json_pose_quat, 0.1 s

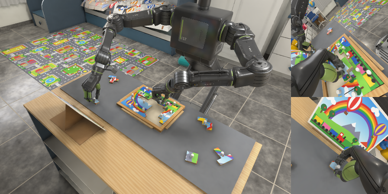R 636 -251 34, 0 0 -100, 100 6 0, 18, tips 15 31 124, 24 64 125, 6 64 125, -10 40 66, -22 39 60. L 448 56 68, 0 -1 -100, 8 100 -1, 5, tips 15 -36 125, 24 -54 125, 6 -57 125, -10 -41 64, -22 -40 58. Base. Camera 1093 454 732, -60 -47 -65, -63 78 3
{"right": {"position": [0.636, -0.251, 0.034], "rotation": [0.001, 0.685, 0.729, 0.002], "gripper": 0.018, "thumb": [0.015, 0.031, 0.124], "index": [0.024, 0.064, 0.125], "middle": [0.006, 0.064, 0.125], "ring": [-0.010, 0.040, 0.066], "little": [-0.022, 0.039, 0.060]}, "left": {"position": [0.448, 0.056, 0.068], "rotation": [0.002, -0.039, -0.999, 0.006], "gripper": 0.005, "thumb": [0.015, -0.036, 0.125], "index": [0.024, -0.054, 0.125], "middle": [0.006, -0.057, 0.125], "ring": [-0.010, -0.041, 0.064], "little": [-0.022, -0.040, 0.058]}, "base": [0.000, 0.000, 0.000]}

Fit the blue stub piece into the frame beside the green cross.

{"right": {"position": [0.636, -0.251, 0.033], "thumb": [0.015, 0.030, 0.124], "index": [0.024, 0.063, 0.125], "middle": [0.006, 0.065, 0.125]}, "left": {"position": [0.451, 0.054, 0.068], "rotation": [0.003, -0.061, -0.998, 0.006], "gripper": 0.001, "thumb": [0.015, -0.038, 0.124], "index": [0.024, -0.053, 0.125], "middle": [0.006, -0.055, 0.125], "little": [-0.021, -0.040, 0.058]}}
